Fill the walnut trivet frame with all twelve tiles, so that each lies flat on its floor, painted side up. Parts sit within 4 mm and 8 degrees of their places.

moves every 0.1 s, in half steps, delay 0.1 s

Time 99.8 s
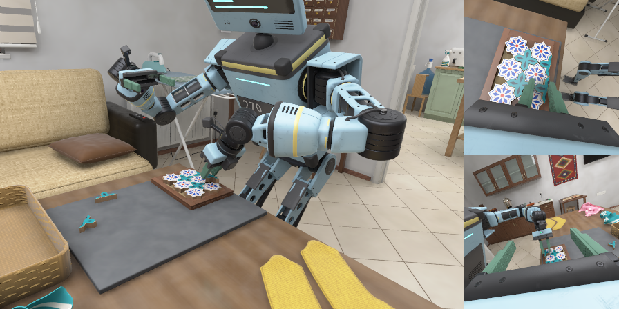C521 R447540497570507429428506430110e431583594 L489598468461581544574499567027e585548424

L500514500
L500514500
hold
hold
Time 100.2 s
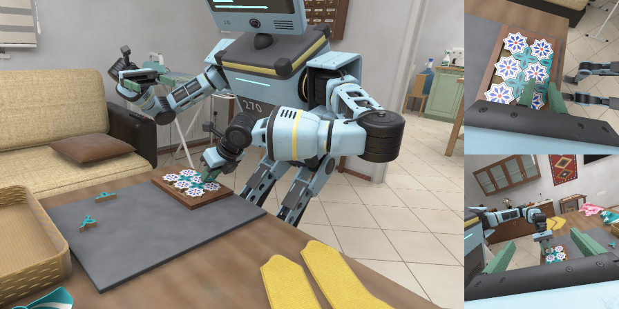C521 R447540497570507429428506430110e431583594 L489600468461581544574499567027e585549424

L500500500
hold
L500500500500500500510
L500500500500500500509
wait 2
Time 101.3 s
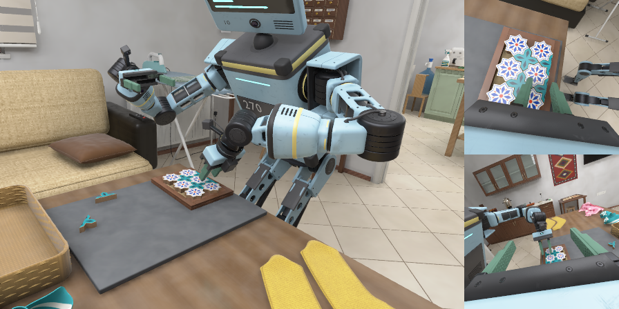C521 R447540497570507429428506430110e431583594 L488597468460581543573500569036e585548424

L454496485499472502500e476492497
L447498483499466502500
L445500480499464502500
L446500478501464502504
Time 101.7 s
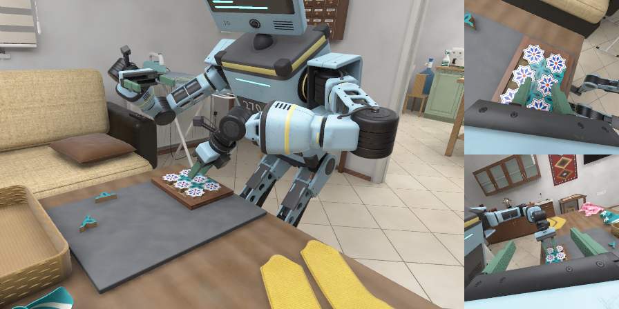C521 R447540497570507429428506430110e431583594 L478596465450580533555500583040e578547423

L448500479501464502500
L447500481499464502503
L447500481499464502500
L448500479499464504500
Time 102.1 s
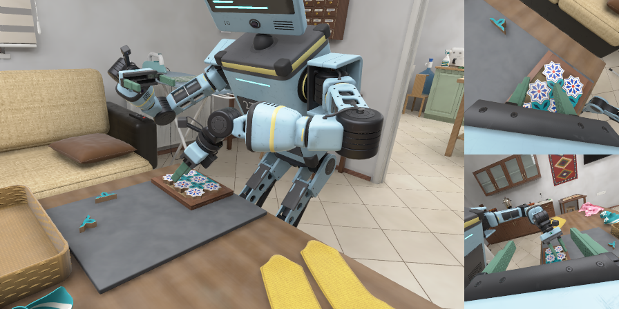C521 R447540497570507429428506430110e431583594 L468596461443580521534500594047e572548424

L448500479499464504500e456502508
L448502479499464502504
L447500481499464502500
L449500481499462502500
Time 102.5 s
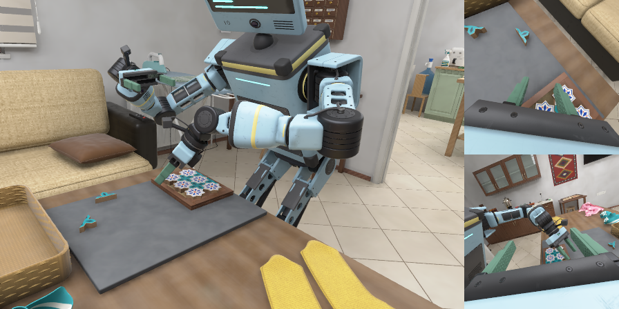C521 R447540497570507429428506430110e431583594 L456596456438579504508501600051e562549426

L450500479499462502500
L452502480499464502504
L452500480499466502500
L450498479499464502503e443500525
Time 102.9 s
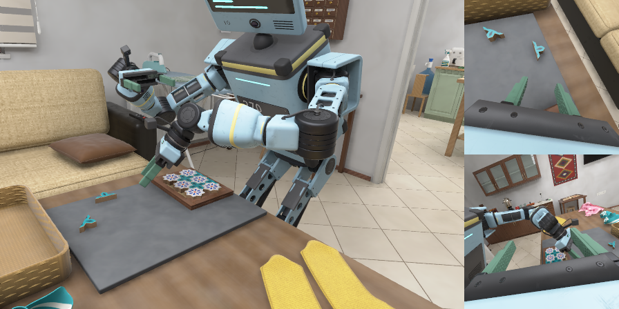C521 R447540497570507429428506430110e431583594 L445597452439578487480500598055e550552430

L450500479499464502500e442498529
L454500480499464502500
L461500483499466502500
L467502486499468502500
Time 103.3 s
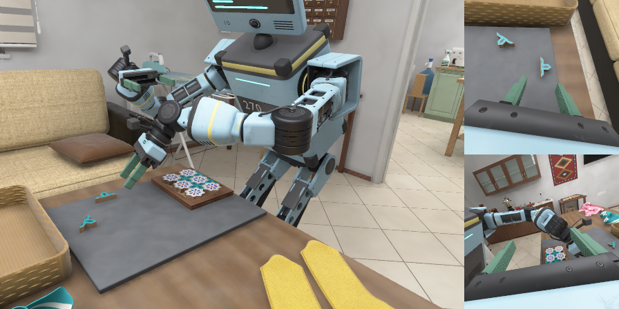C521 R447540497570507429428506430110e431583594 L434597447444578471454500589058e538552437

L465504486499476502500
L460506486498488501500
L462508487498496501500
L472510490
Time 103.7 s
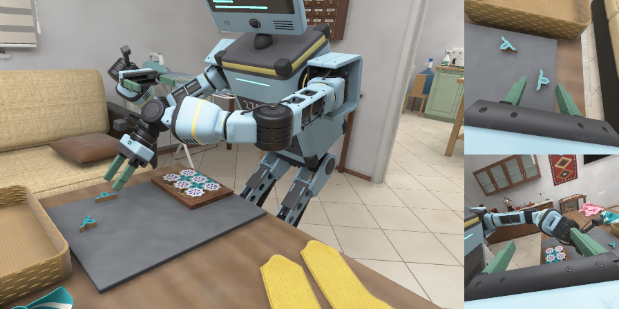C521 R447540497570507429428506430110e431583594 L425598444449577461439500579058e526553445

L485508494500500500500
L496506499
hold
hold
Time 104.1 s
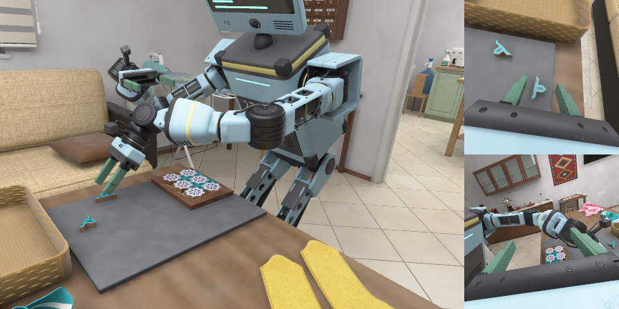C521 R447540497570507429428506430110e431583594 L422599442449577461439500579058e525553447

hold
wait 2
L498508499500502500478
L496514499
L498518499500502500500
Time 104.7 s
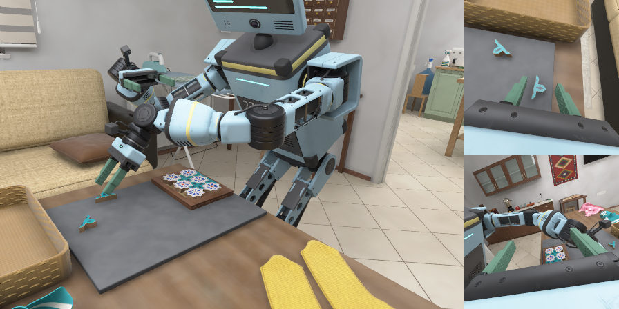C521 R447540497570507429428506430110e431583594 L422601442449577461439500579042e525554447

L500516500
L500512500
hold
hold
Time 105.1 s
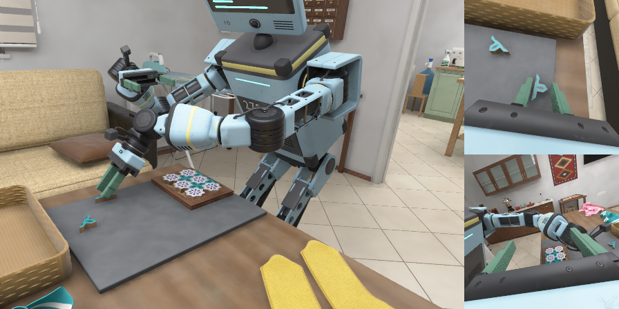C521 R447540497570507429428506430110e431583594 L422603442449577461440500580036e525555447

hold
L500500500500500500488
hold
hold
hold
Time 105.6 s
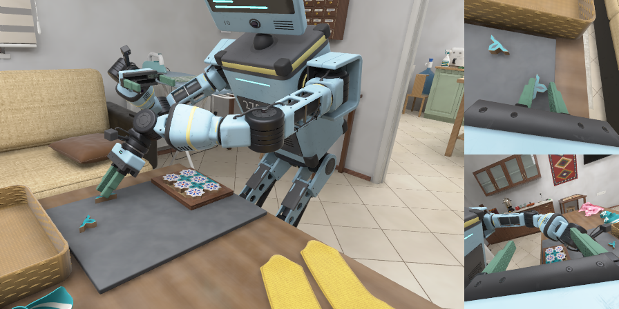C521 R447540497570507429428506430110e431583594 L422603442449577461440500580027e525555447

L500492500
L500478500
L504466501500504500500
L511460505500510500500
L520466510500520500500
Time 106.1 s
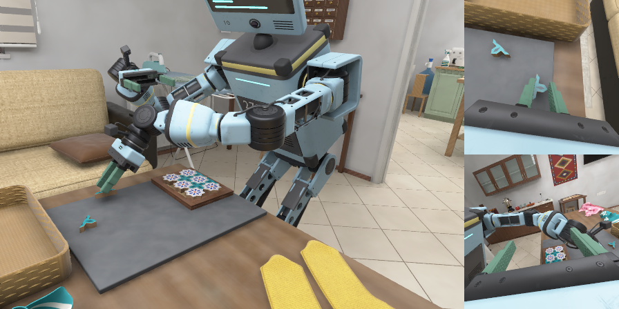C521 R447540497570507429428506430110e431583594 L422598443448577463442500581027e527552445

L525484514500530500500
L529496517502536501500
L530500519502536499500e545494467
L532500520501536498500
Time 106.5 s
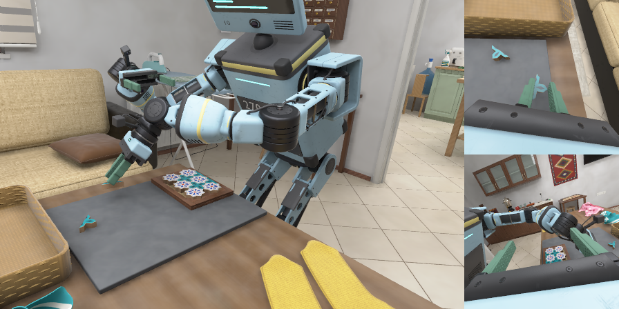C521 R447540497570507429428506430110e431583594 L427595446441576473458500591027e534552439

L532500520500538500500
L534502518502538501500
L534502518502538501500
L534502518500538500500
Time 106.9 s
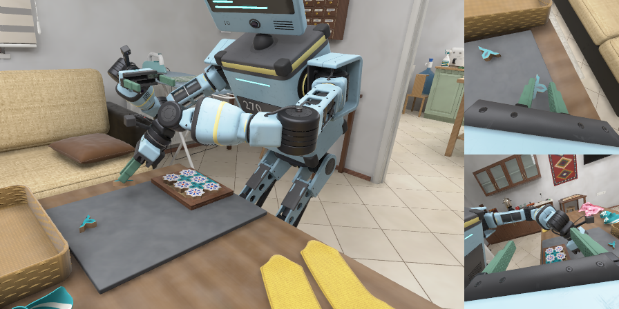C521 R447540497570507429428506430110e431583594 L435595450436576493489500599027e546551432

L534500520500536500500
L536500521501536498500
L536500519501536498500
L536500519500538500500
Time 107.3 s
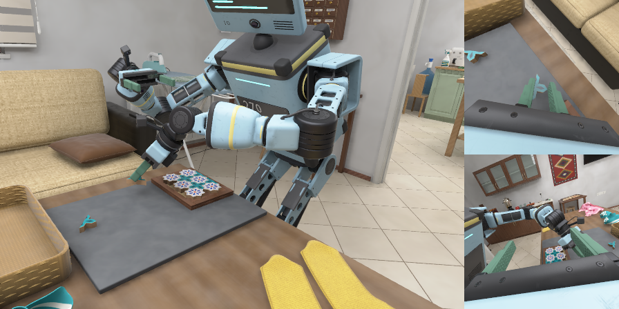C521 R447540497570507429428506430110e431583594 L443595455437577511517500599027e554551429

L536500519500538500500
L538500519502538501500
L538500519502538499500
L538502519501538498500
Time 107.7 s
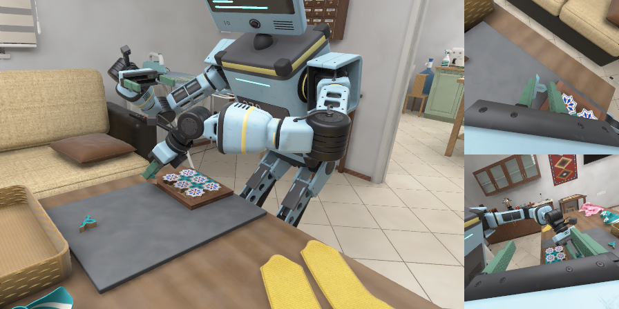C521 R447540497570507429428506430110e431583594 L452594459442576529544500590027e559552427

L537500517500536500500e516498496
L537500517500536500500
L533500516500536500500
L528504512500528500500
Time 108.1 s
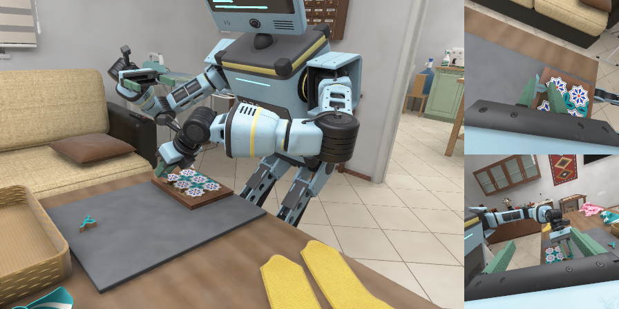C521 R447540497570507429428506430110e431583594 L460594463452576543567500574027e562552427

L520508510500514500500
L515510506500506500500
L506508502
L500504500
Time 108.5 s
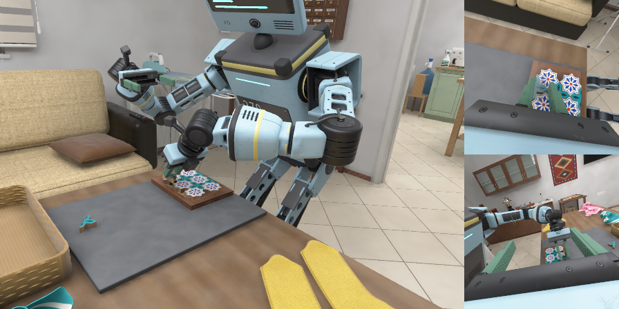C521 R447540497570507429428506430110e431583594 L464596464457576548574500567027e564553426

hold
hold
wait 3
L500502500
L501504498
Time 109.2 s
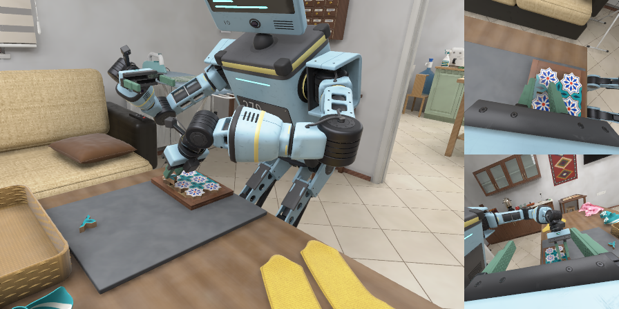C521 R447540497570507429428506430110e431583594 L464597464457576548574500567027e564554426

L501508498
L500512500
L499514502
L500514500
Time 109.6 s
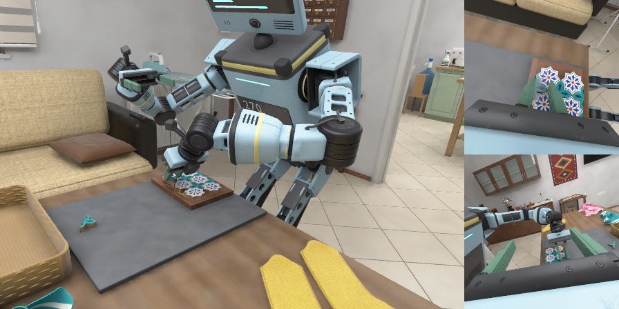C521 R447540497570507429428506430110e431583594 L463599464457576548574500567027e564555427

L500510500
hold
hold
L500500500500500500510
L500500500500500500509
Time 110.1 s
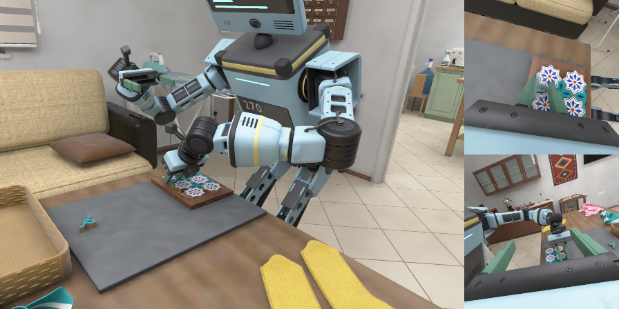C521 R447540497570507429428506430110e431583594 L463600464457576548574500567027e564555427

hold
hold
L500498500
L501488498
L497476495500498500503
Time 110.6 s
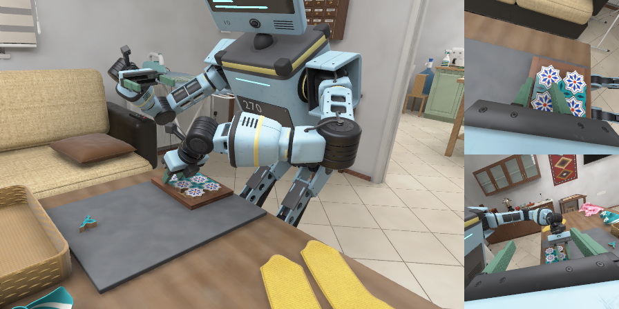C521 R447540497570507429428506430110e431583594 L464600464457576548574500567036e564555427

L487478482500490500500
L473488465500480500505
L463496450500472500500
L455498439500468500504
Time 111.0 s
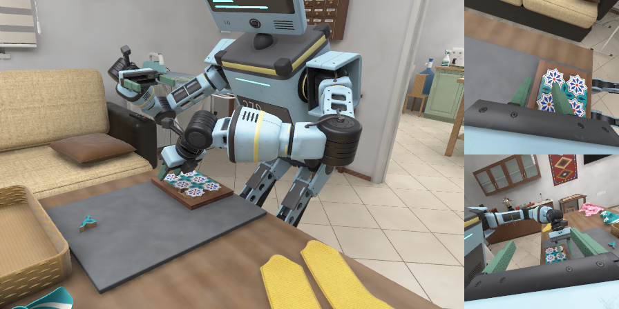C521 R447540497570507429428506430110e431583594 L460596460453576544569500573042e563553427

L454500435500466500500
L454502435500466500503e476488503
L454504435498464499500
L454500435498464499504
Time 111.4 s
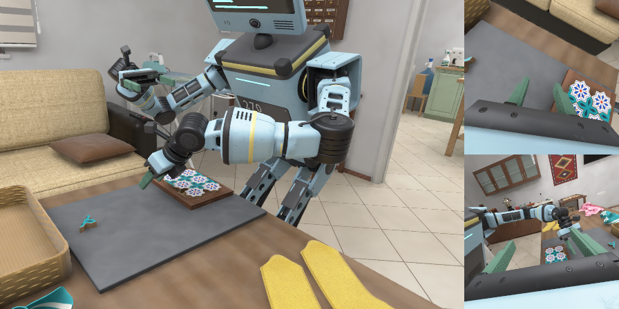C521 R447540497570507429428506430110e431583594 L449596444443576530546499589049e557551428

L456502435500466500500
L456502435499466502503
L457502433498464501500
L456500435498464499504
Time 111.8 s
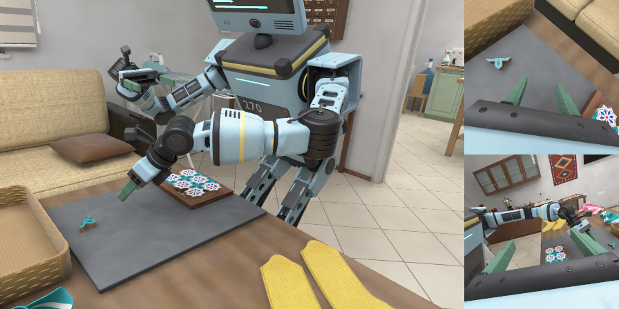C521 R447540497570507429428506430110e431583594 L440597432438576516524499597056e552551429

L460500443500466500500
L467502449500468500500
L468504451498478499500
L470508458498490499500
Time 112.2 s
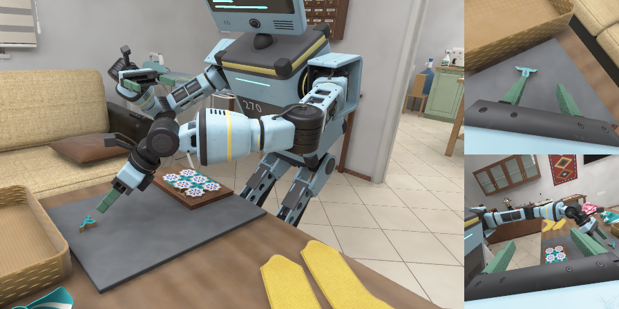C521 R447540497570507429428506430110e431583594 L432597419436577500498499600060e543549433

L476510468
L484510477499498502500
L491506487
L497506495
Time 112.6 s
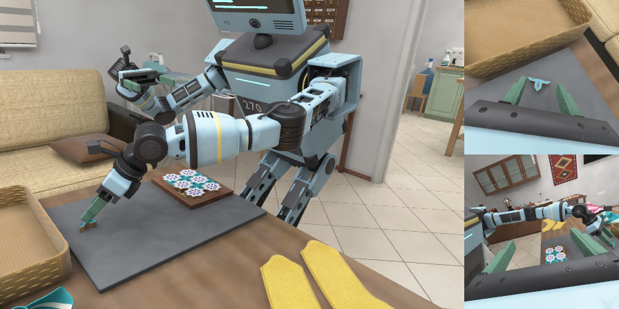C521 R447540497570507429428506430110e431583594 L426599411436576496493499600060e534550438

hold
hold
hold
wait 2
L498508499501500498465
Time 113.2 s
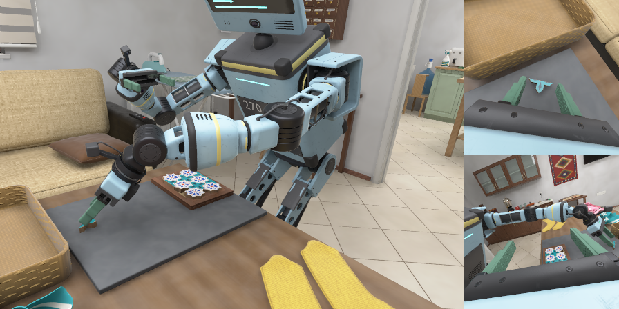C521 R447540497570507429428506430110e431583594 L426599411435576496493499600060e534551439

L498514499
L498518501500502500500
L500516500
L500510500
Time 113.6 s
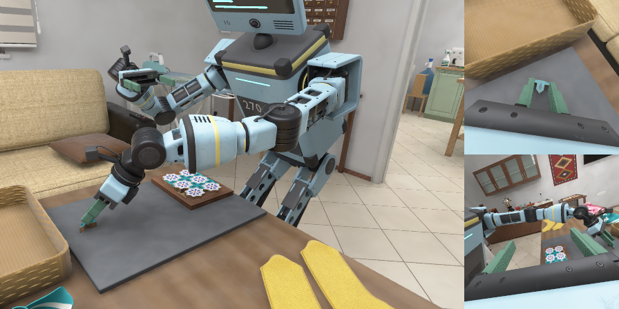C521 R447540497570507429428506430110e431583594 L426602411436577497494499600024e533552440

hold
hold
L500500500500500500487
hold
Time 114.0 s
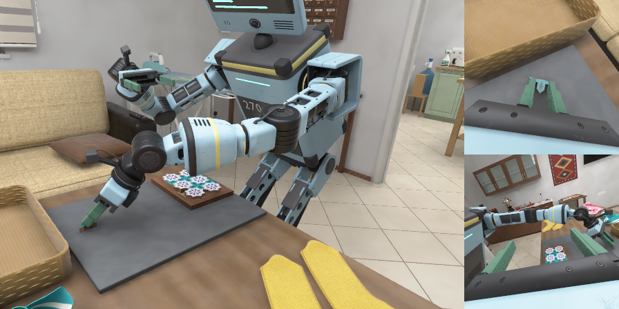C521 R447540497570507429428506430110e431583594 L426603411436577497494499600024e533552440

hold
hold
L500498500
L500486500
L501472502500498500500
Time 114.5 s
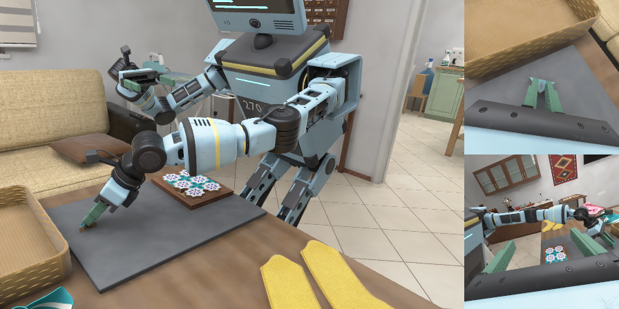C521 R447540497570507429428506430110e431583594 L426603411436577497494499600015e533552440

L513460512500494500500
L529460523500488500500
L544474536500482500500
L555492547500478500500
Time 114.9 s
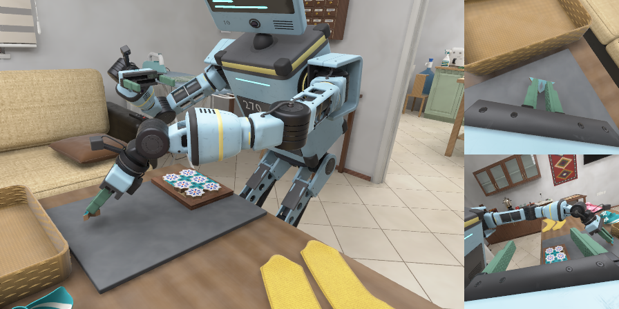C521 R447540497570507429428506430110e431583594 L430595415436577492487500599015e542547433

L562498553500474500500
L570500562500470500500e557486475
L575500565502468501500e549490481
L579500566502466501500
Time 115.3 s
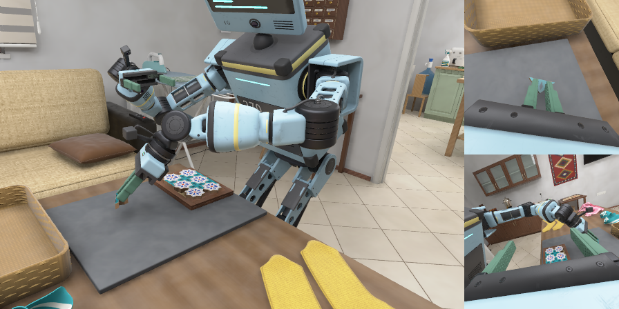C521 R447540497570507429428506430110e431583594 L445595427439576479467500595015e555544427

L578500568501466498500
L578502568501468498500
L577500566500468500500e509506498
L572500562500468500500e498504501
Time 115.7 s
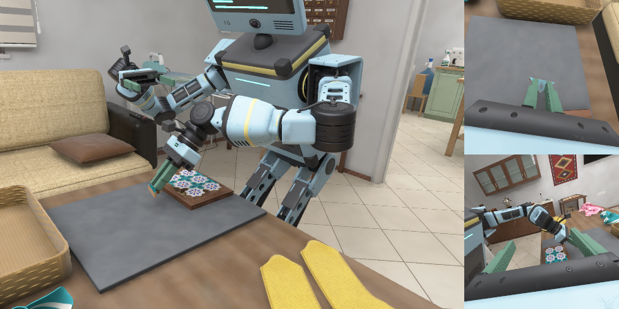C521 R447540497570507429428506430110e431583594 L460594440445577467448499585015e560546426

L558502550501474498500
L536508533501486498500
L518512518501494498500
L507510506
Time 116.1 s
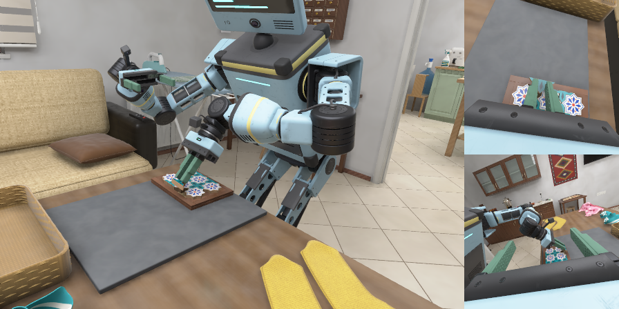C521 R447540497570507429428506430110e431583594 L473595451451576458434499575015e560548426

L502506501
hold
hold
hold
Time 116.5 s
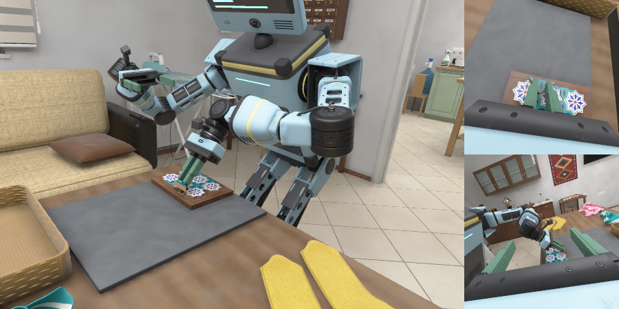C521 R447540497570507429428506430110e431583594 L474596451452577457433500574015e560548426

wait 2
L499506502
L501510502
L502512501
L502512501
L500514500
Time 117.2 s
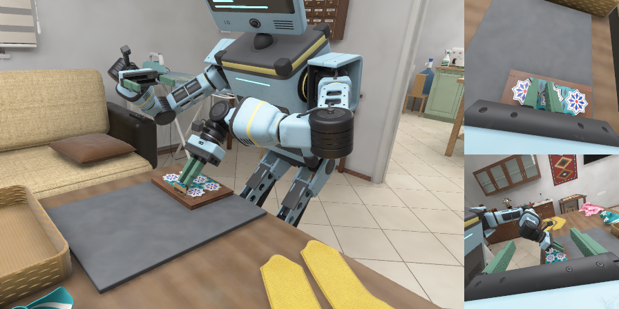C521 R447540497570507429428506430110e431583594 L474598452452577457433500574015e560549427

L500514500
hold
hold
hold
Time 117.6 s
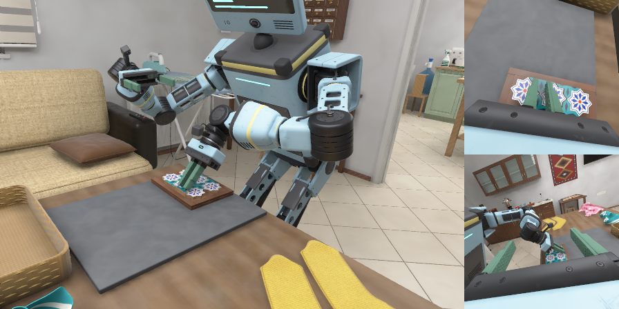C521 R447540497570507429428506430110e431583594 L474601452452577457433499574015e560551427

L500500500500500500510
L500500500500500500509
hold
hold
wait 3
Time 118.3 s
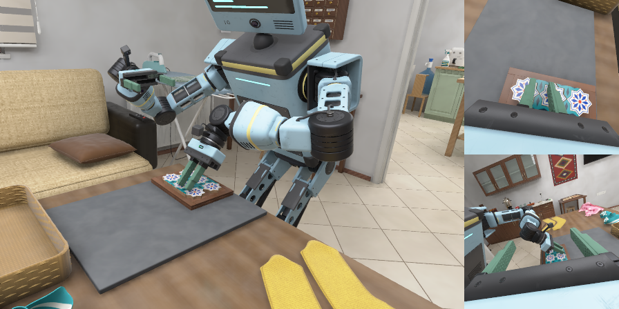C521 R447540497570507429428506430110e431583594 L474600452452577457433500574024e560551427

hold
L500492500
L498480499
L484464499500500500511
L457452498502500499500e463468506
L433444495503500497521
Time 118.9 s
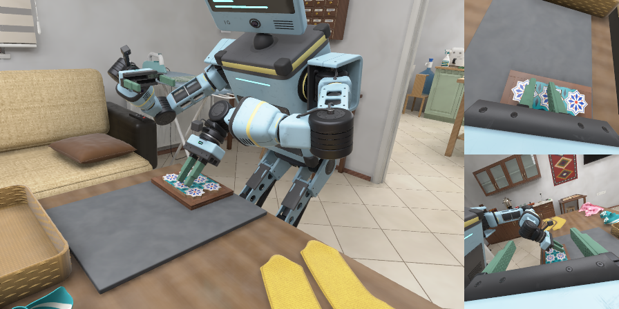C521 R447540497570507429428506430110e431583594 L473596452452577457433499574028e559549427

L421442494504500495500
L417440493504500495515
L417440493503500497500
L419442493503500497513
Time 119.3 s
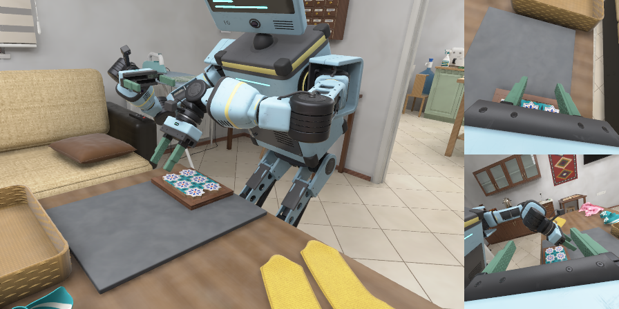C521 R447540497570507429428506430110e431583594 L454582450455580460433500574064e542540432

L423444494503500497500
L437454496503500497504
L457470496502500499500
L478484498
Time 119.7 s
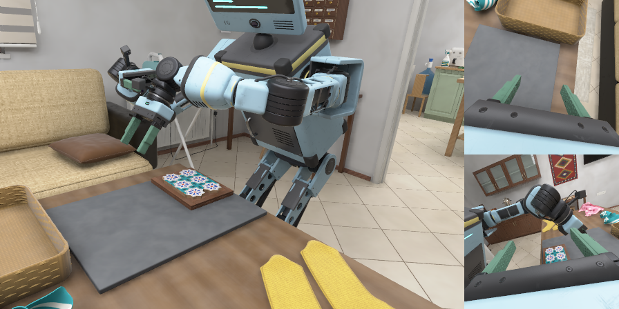C521 R447540497570507429428506430110e431583594 L439571449458582462433500574080e531535439

L492494498
hold
hold
L500500500
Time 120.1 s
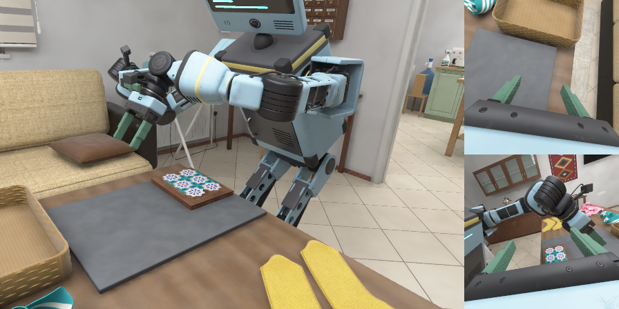C521 R447540497570507429428506430110e431583594 L437570449457582462433500574080e531534439

hold
hold
hold
hold
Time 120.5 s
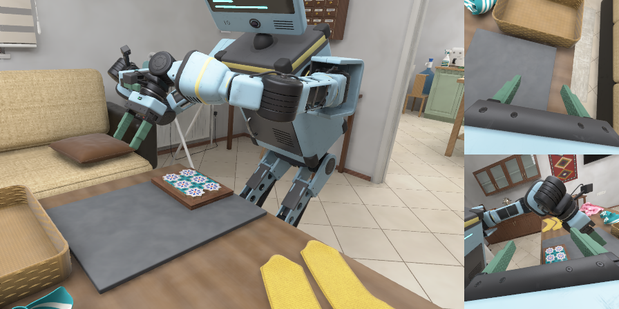C521 R447540497570507429428506430110e431583594 L437570449457582462433500574080e531534439

hold
hold
hold
hold
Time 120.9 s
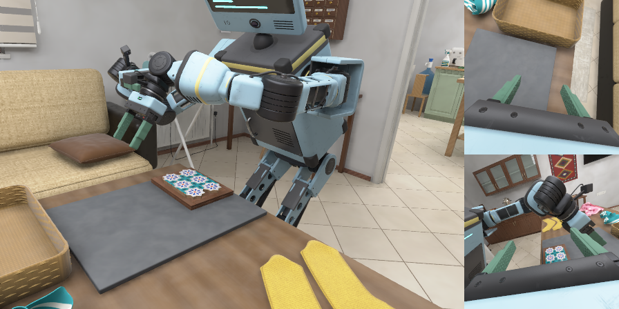C521 R447540497570507429428506430110e431583594 L437570449457582462433500574080e531534439

done
